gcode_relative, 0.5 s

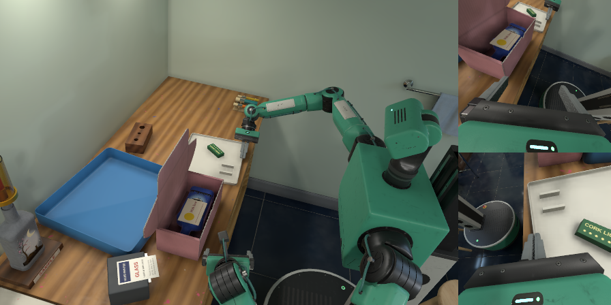R 523 -416 22, -2 73 -69, 100 3 1, 2. L 479 206 143, 9 -79 -60, -98 -16 7, 110. Base. Camera 452 813 995, 9 -78 -62, -97 -20 11

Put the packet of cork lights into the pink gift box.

T1 G91 G1 X12.6 Y-45.0 Z0.1 A-0.1 B0.2 C-3.4 S0.3
